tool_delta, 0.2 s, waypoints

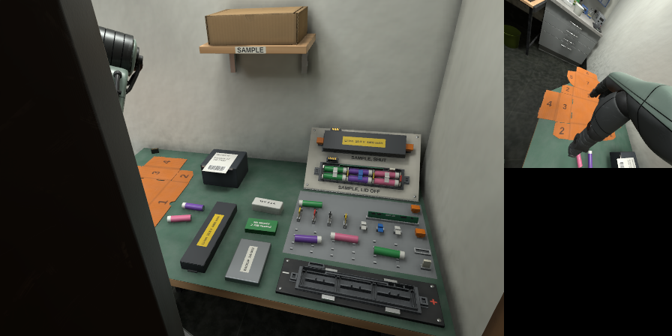R -346 330 618, 0 100 0, -79 0 61, 81, tips 20 -13 147, 20 121 150, 8 53 89, -13 48 80. Base. Camera 578, -3 51 86, 100 6 0

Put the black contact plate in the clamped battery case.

R500500500500500500499t500500500i500504498m500500500r500500500 B505500488
